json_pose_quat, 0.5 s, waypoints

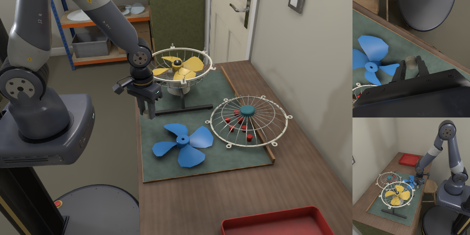R 366 76 905, 0 1 -100, -79 61 1, 31. Base. Camera 474 -633 1465, -1 77 -64, 100 -2 -4
{"arm": {"position": [0.366, 0.076, 0.905], "rotation": [0.002, -0.443, 0.896, 0.004], "gripper": 0.031}, "base": [0.000, 0.000, 0.000]}

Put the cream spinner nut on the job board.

{"arm": {"position": [0.361, 0.065, 0.843], "rotation": [0.003, -0.443, 0.896, 0.002], "gripper": 0.000}}
